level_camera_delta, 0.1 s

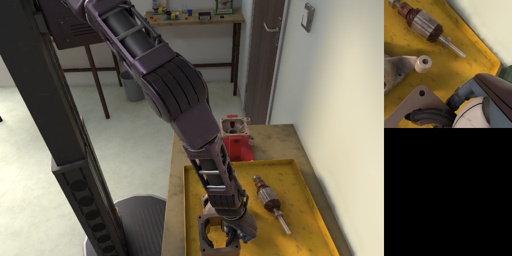R 81 676 388, -34 94 -3, 94 34 11, 16, tips 14 24 103, 16 53 105, 7 53 105, -8 36 46, -19 35 42. Base. Camera 767, -3 62 78, 100 4 0

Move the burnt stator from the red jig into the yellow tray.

R497521503499500502485t503528488i501481492m497483491r499500500l500500500 B500500500
